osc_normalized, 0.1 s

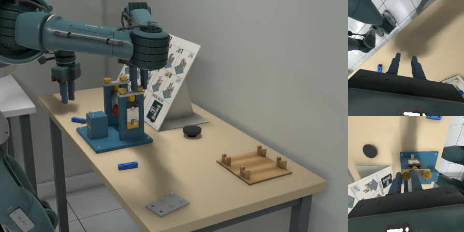R 392 -142 173, 0 -1 -100, -98 -21 0, 24. L 276 206 48, -1 0 -100, 77 64 -1, 30. Base. Camera -146 -1340 576, 45 82 -35, 88 -48 1

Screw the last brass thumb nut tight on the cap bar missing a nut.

[0.000, 0.000, 0.000, -0.001, -0.001, 0.029, 0.76, 0.000, 0.000, 0.000, 0.000, 0.000, 0.000, 0.46, 0.000, 0.000, 0.000]
